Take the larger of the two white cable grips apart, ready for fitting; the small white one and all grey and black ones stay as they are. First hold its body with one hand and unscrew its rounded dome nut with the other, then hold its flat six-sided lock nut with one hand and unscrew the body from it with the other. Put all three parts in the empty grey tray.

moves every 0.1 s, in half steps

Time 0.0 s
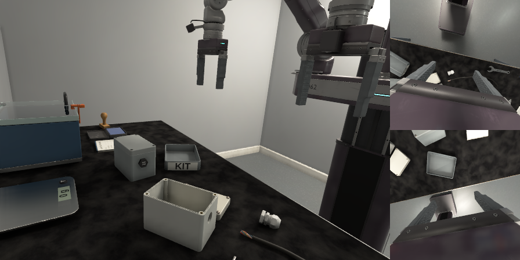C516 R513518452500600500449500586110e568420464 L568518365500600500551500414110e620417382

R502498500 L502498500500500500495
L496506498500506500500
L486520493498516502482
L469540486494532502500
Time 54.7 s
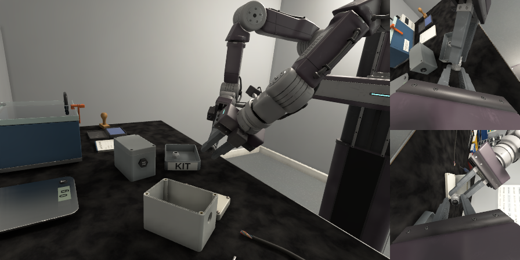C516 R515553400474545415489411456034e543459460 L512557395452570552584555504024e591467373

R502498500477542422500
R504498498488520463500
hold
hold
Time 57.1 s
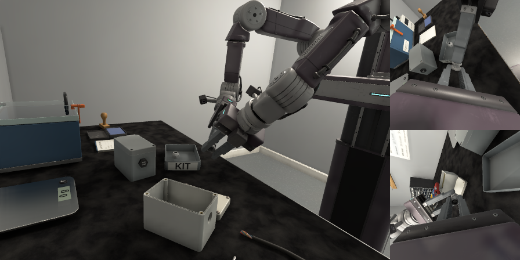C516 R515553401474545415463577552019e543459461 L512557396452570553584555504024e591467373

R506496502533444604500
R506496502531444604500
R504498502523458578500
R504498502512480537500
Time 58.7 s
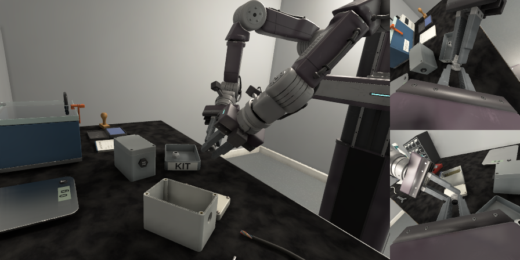C516 R514553400474545415408515536019e543459461 L512557395452570552584555504024e591467373

hold
hold
hold
R502498500497508488500
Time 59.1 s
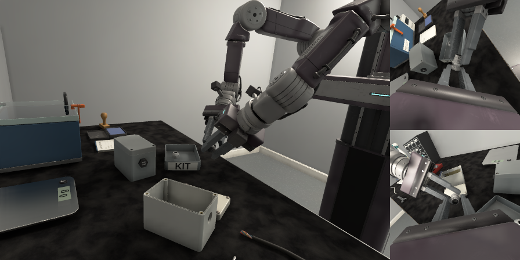C516 R515553400474546415408515536034e543459461 L512557395452570552584555504024e591467373

R504498502485526453500
R504496502477542422500
R504498502472548410500
R504498500472550408500
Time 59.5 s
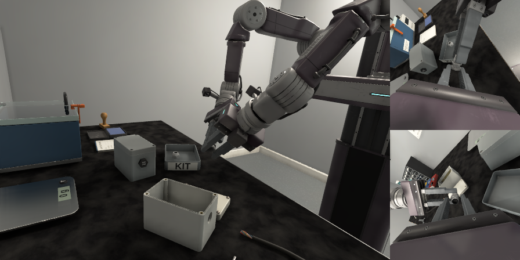C516 R515553401474546415445565552034e543458461 L512557395452570552584555504024e591467373

R502498498472550406500
R502498498470550406500
R502498498470550408500
R502498500472550408500
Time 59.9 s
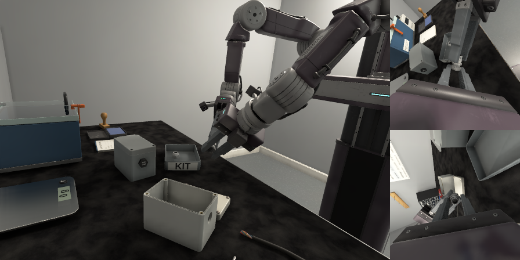C516 R515553401474545415519589542034e543458461 L512557395452570552584555504024e591467373

R502498500472548408500
R502498500472550408500
R502498498470550406500
R504498498470550406500
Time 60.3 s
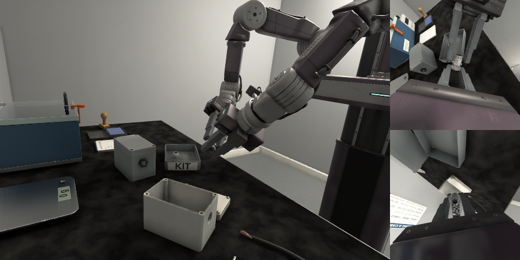C516 R515553401474545415581558506034e543458461 L512557395452570552584555504024e591467373

R502500500472550408500
R502498500472550408500
R502498498472550406500
R502498498472550406500
